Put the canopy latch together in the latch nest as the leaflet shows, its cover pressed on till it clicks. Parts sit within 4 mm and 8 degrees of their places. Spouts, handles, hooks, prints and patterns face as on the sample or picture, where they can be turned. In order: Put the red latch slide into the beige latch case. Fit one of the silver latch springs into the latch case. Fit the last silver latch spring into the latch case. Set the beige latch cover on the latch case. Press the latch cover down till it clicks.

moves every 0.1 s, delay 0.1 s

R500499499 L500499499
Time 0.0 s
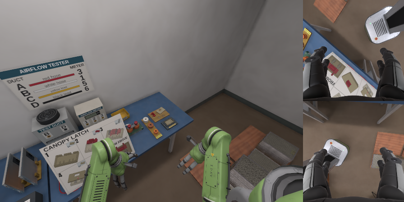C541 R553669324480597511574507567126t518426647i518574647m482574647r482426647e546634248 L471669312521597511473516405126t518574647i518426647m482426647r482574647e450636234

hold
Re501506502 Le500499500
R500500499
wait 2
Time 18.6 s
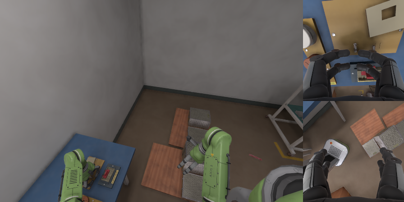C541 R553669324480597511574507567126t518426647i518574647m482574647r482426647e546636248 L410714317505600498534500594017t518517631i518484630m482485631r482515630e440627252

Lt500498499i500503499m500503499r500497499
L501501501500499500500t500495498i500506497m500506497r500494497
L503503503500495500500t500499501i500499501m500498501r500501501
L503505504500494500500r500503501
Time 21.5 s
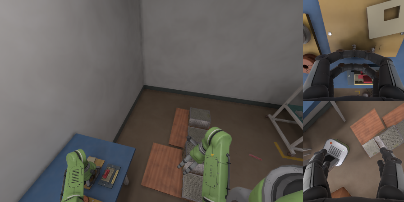C541 R553669324481597511574507567126t518426647i518574647m482574647r482426647e546636248 L411716318505600498528500596000t518508628i518495627m482494629r482506629e439629253

L520475498496499501500t500498502i500501503m500502501r500498501
L514486499t500497502r500498501
Lt500501501i500498502m500501500r500500501
Lt500498498i500503498m500505497r500495497
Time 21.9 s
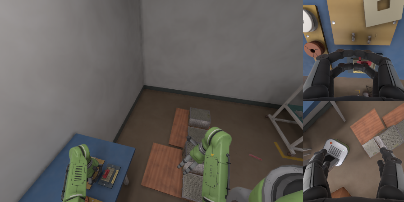C541 R553669324480597511574507567126t518426647i518574647m482574647r482426647e546636248 L416708318504600495527504596000t518507631i518494631m482494631r482507631e441626252

Lt500498498m500505498r500495498
L497504499501500500500t500499499i500502499m500503498r500497498
L493510499502500500500t500503500i500496500m500497499r500503499
L491514500503499499500t500507501i500492501m500492500r500507500
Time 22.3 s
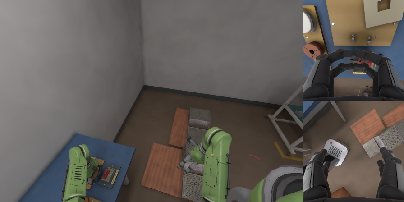C541 R553669324481597511574507567126t518426647i518574647m482574647r482426647e546636248 L416710318504600495527504596000t518507630i518494630m482494631r482507631e442626252

L491514501503499499500t500507501i500491501m500491500r500508500
L493513500t500505500
L497511500501500500500i500497500m500497500
L499510499501500500500
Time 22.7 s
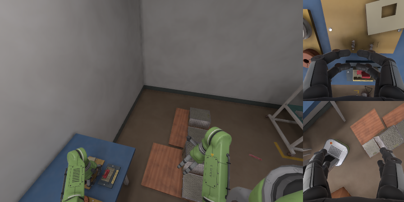C541 R553669324480597511574507567126t518426647i518574647m482574647r482426647e546636248 L412715318505600498526501596013t518515631i518485631m482485631r482514631e440628253

L500509499
L501507499
L501505499
hold
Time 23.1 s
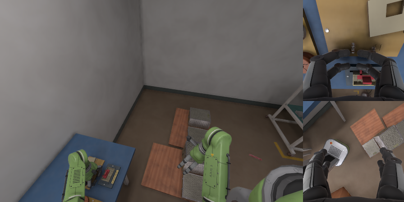C541 R553669324480597511574507567126t518426647i518574647m482574647r482426647e546636248 L412719318505600499527500596014t518515631i518485631m482485631r482515631e440629254

L500501499
hold
hold
L500499499t500498500i500501500m500501500r500499500
Lt500494500i500505500m500505500r500495500
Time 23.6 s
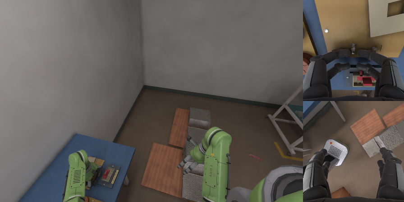C541 R553669324481597511574507567126t518426647i518574647m482574647r482426647e546636248 L412720318505600499527500596014t518515631i518485631m482485631r482515631e439630254

hold
Lt500496500i500505500m500505500r500495500
Lt500497500i500505500m500505500r500495500
Lt500497500i500501500m500505500r500495500
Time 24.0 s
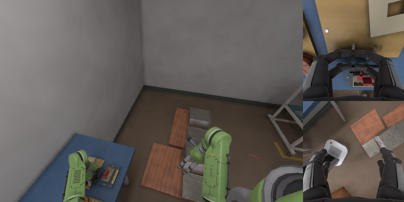C541 R553669324480597511574507567126t518426647i518574647m482574647r482426647e546636248 L412720318505600499526500596003t518509631i518490631m482491631r482509631e440630254

Lt500501500m500505500r500495500
Lt500499498i500504497m500502498r500498498
Lt500498497i500508496m500504496r500496496
Li500507496
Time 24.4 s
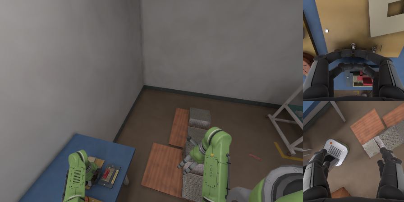C541 R553669324480597511574507567126t518426647i518574647m482574647r482426647e546636248 L412720318505600499526500596003t518509630i518490631m482493631r482507631e439630254

Lt500496498i500508496m500505497r500495497
Lt500495498i500509496m500506497r500494497
Li500509495
Lt500494497i500510495m500507497r500493497
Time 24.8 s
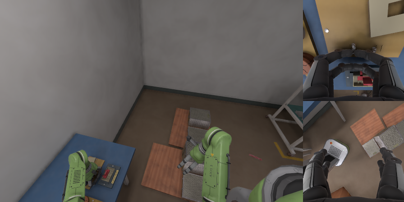C541 R553669324481597511574507567126t518426647i518574647m482574647r482426647e546636248 L412720318505600499526500596003t518509630i518490631m482494629r482506629e440630254

hold
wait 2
Lt500497498i500507496m500504497r500496497
Lt500499499i500502499m500501499r500499499
Lt500501500i500499500m500499500r500501500
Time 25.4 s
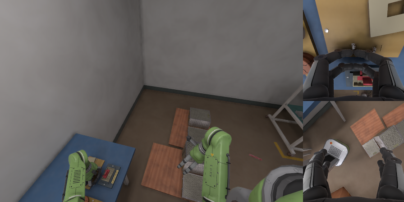C541 R553669324480597511574507567126t518426647i518574647m482574647r482426647e546636248 L412720318505600499526500596003t518509631i518490631m482494630r482506630e439630254

Lt500502500i500498500m500499500r500501500
Lt500503500i500497500m500498500r500502500
Lt500503500i500497500m500497500r500503500
Lt500504500i500496500m500494500r500506500
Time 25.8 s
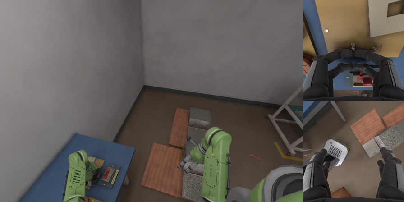C541 R553669324481597511574507567126t518426647i518574647m482574647r482426647e546636248 L412720318505600499526500596007t518511630i518488631m482492630r482508630e439630254

Li500498499m500494500
Lr500504500
hold
hold
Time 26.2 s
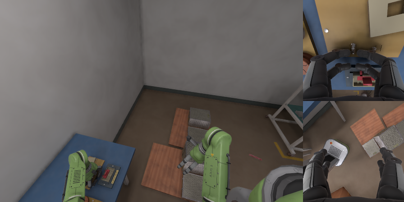C541 R553669324480597511574507567126t518426647i518574647m482574647r482426647e546636248 L412720318505600499527500596013t518514630i518485630m482486630r482514630e440630254

L498499500
L496499500
L495500500
L496500500
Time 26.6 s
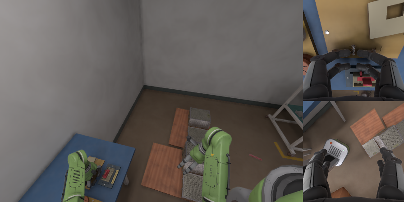C541 R553669324480597511574507567126t518426647i518574647m482574647r482426647e546636248 L411720319505600499526500596013t518514630i518485630m482486630r482514630e439630254

hold
hold
hold
Lt500495500i500504500m500503500r500497500
Lt500494500i500505500m500504500r500496500
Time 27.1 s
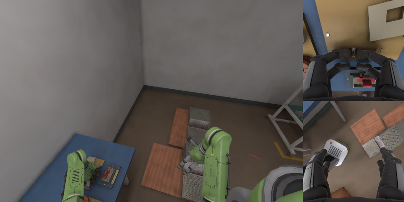C541 R553669324480597511574507567126t518426647i518574647m482574647r482426647e546636248 L410720319505600499526500596011t518513631i518486630m482486630r482514630e439630255

Lm500504500r500496500
Lt500496500i500505500m500504500r500496500
Lt500501500i500505500m500504500r500496500
Lt500502500i500500499m500504501r500496501
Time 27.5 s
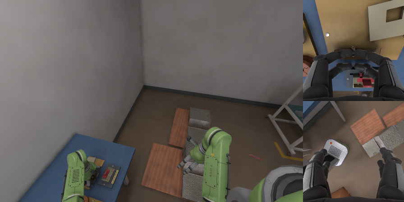C541 R553669324480597511574507567126t518426647i518574647m482574647r482426647e546636248 L410720319505600499526500596003t518509631i518490631m482491630r482509630e439630255

Li500500499m500505500r500495500
Lt500498499i500503498m500501499r500499499
Lt500495498i500507498m500504497r500496497
Li500508497m500505496r500495496
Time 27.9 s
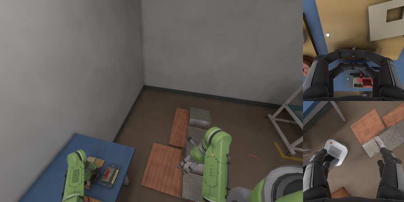C541 R553669324481597511574507567126t518426647i518574647m482574647r482426647e546636248 L411720319505600499526500596003t518509630i518490631m482493630r482507630e439630255

Lt500495497i500509495m500506496r500494496
Lt500494497i500510494m500506496r500494496
hold
hold
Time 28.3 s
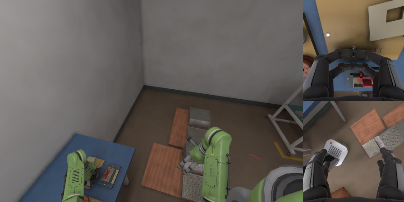C541 R553669324480597511574507567126t518426647i518574647m482574647r482426647e546636248 L410720319505600499526500596003t518509631i518490631m482494629r482506629e439630255

L500496500
L500491499
L501485499
L503480499499500500500
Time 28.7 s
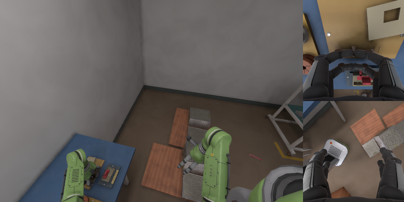C541 R553669324481597511574507567126t518426647i518574647m482574647r482426647e546636248 L411717318505600499527500596003t518509631i518490631m482494629r482506629e439629253

L514474499497500501500
L527472498495500502500
L542482496493499502500
L549493497493499501500
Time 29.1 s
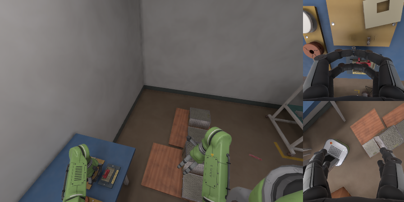C541 R553669324481597511574507567126t518426647i518574647m482574647r482426647e546636248 L420707318503600493526506596003t518509631i518490631m482494629r482506629e443626252

L548503496494499501500
L540505498495500501500
L526509497
L513511499
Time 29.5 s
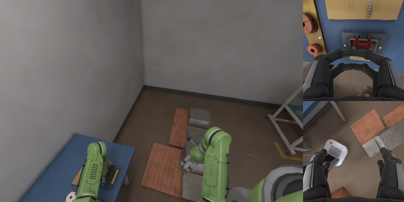C541 R553669324480597511574507567126t518426647i518574647m482574647r482426647e546636248 L436709317501599486526514596003t518509631i518490631m482494629r482506629e446627252

L504509498
L501503499500500499500
hold
hold
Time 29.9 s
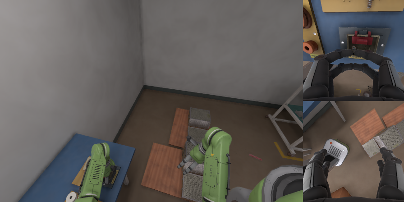C541 R553669324480597511574507567126t518426647i518574647m482574647r482426647e546636248 L438711317502599485525514596003t518509631i518490631m482494629r482506629e447627253

hold
L500506500500499500500
L500512500
L500512500
L500509499
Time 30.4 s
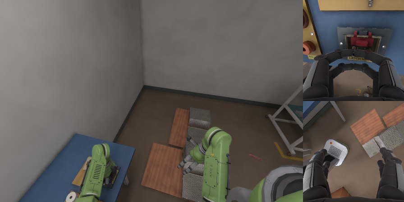C541 R553669324480597511574507567126t518426647i518574647m482574647r482426647e546636248 L438715317502599485525514596003t518509631i518490631m482494629r482506629e447629254

L500506499
L500505499
hold
hold
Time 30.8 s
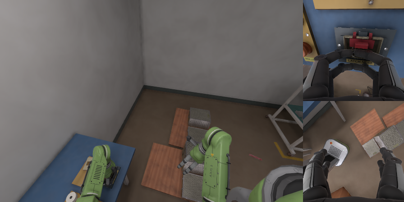C541 R553669324480597511574507567126t518426647i518574647m482574647r482426647e546636248 L438717317502599485525514596003t518509631i518490631m482494629r482506629e446630254

hold
L500500499t500497498i500505497m500503498r500497498
Lt500499500i500501500m500501500r500499500
Lt500501500i500499500m500499500r500501500
Lt500502500i500498500m500498500r500502500
Lt500503500i500497500m500498500r500502500
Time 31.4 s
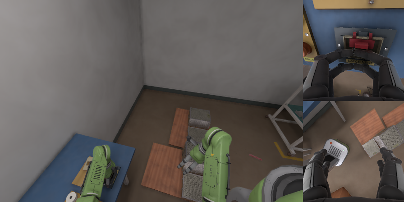C541 R553669324480597511574507567126t518426647i518574647m482574647r482426647e546636248 L438717317502599485525514596004t518510631i518490631m482492630r482507630e446630254

Lt500504500i500496500m500497500r500503500
Lt500505500i500493500m500494500r500506500
Li500493500
Lm500496501r500505501
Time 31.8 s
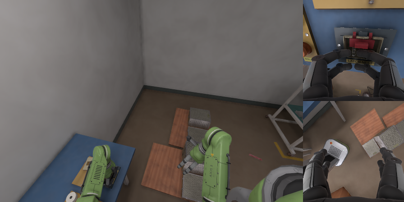C541 R553669324480597511574507567126t518426647i518574647m482574647r482426647e546636248 L438717317502599485525514596014t518515631i518485630m482488630r482512630e446630254

Li500495501
L500495499t500499500e500496501
Re500500500 L500487499m500499500e500492499
L493480502501500500500i500500501m500499500
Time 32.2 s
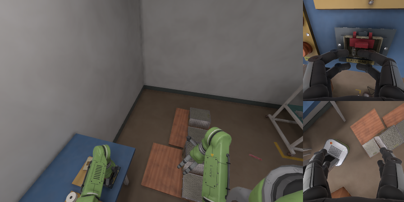C541 R553670324480597511574507567126t518426647i518574647m482574647r482426647e546637248 L438716317502599485525514596018t518515631i518481631m482486630r482515631e447629254

L482476508503501499500i500503500
L469480515506502498500i500504500
L460492519507503498500
L458503519506503499500
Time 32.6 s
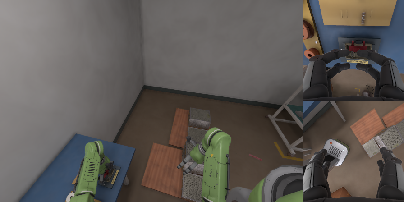C541 R553670324480597511574507567126t518426647i518574647m482574647r482426647e546637248 L429709322503600491527508596015t518515631i518484631m482485630r482515631e445627254

L462508518506502499500
L473511512505502499500
L486513505
L496511501
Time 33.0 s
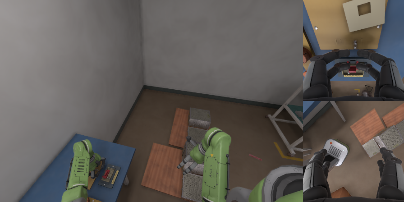C541 R553670324481597511574507567126t518426647i518574647m482574647r482426647e546637248 L416713328505600497530501595014t518515631i518485631m482485630r482515631e439627260

hold
hold
L501500499501500500500
hold
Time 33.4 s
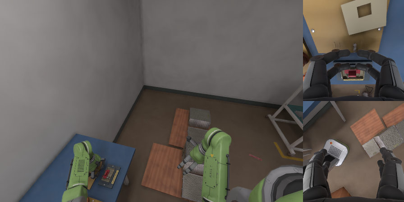C541 R553670324480597511574507567126t518426647i518574647m482574647r482426647e546637248 L415715328505600498530500595014t518515631i518485631m482485630r482515631e438628261

hold
L500499499
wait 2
L501504501500498500500
L502508503500497500500
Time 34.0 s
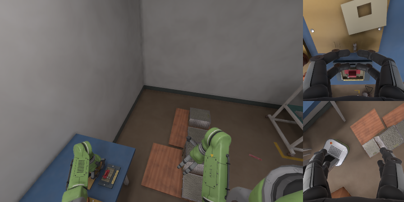C541 R553670324480597511574507567126t518426647i518574647m482574647r482426647e546637248 L415715328505600498530500595014t518515631i518485631m482485630r482515631e438629261

L501510502
L501510500500499500500
L500507499
L500504499
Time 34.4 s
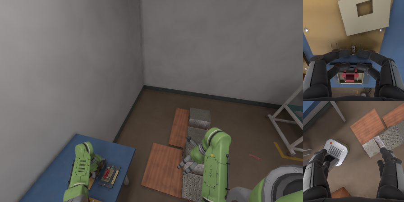C541 R553670324481597511574507567126t518426647i518574647m482574647r482426647e546637248 L416720329505600498527500596014t518515631i518485631m482485630r482515631e438630263

hold
hold
hold
Lt500495499i500505500m500505500r500495500
hold
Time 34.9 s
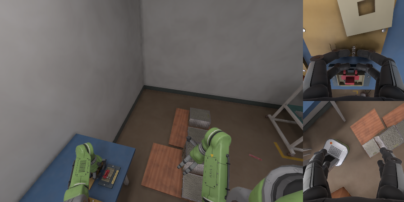C541 R553670324480597511574507567126t518426647i518574647m482574647r482426647e546637248 L416720329505600498527500596014t518515631i518485631m482485630r482515631e438630263

Lt500496500i500505500m500505500r500495500
Lt500497500i500505500m500505500r500495500
Lt500497500i500505500m500505500r500495500
Lt500501500i500501500m500505500r500495500
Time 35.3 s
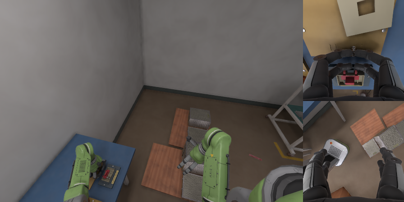C541 R553670324481597511574507567126t518426647i518574647m482574647r482426647e546637248 L416720329505600498527500596003t518510631i518490631m482491631r482509631e438630263

Lt500499499i500503498m500501499r500499499
Lt500497498i500506496m500504497r500496497
Lt500495497i500508495m500506495r500493495
Lt500495496i500509494
